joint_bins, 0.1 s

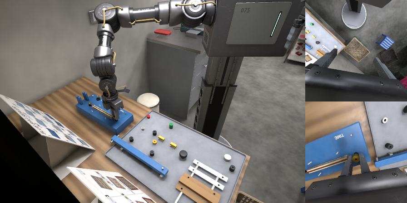R joints 42 90 -77 98 -55 -5 137, 285 -632 88, 0 0 -100, 65 76 0, 21. L joints 136 20 -88 140 -64 41 -140, 296 112 466, 0 0 -100, 0 100 0, 110. Torso joints 891. Camera 922 -393 714, -77 -5 -64, -5 100 -2

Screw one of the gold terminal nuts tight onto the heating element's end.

127 128 129 128 127 127 150 83 128 128 128 128 128 128 128 255 128
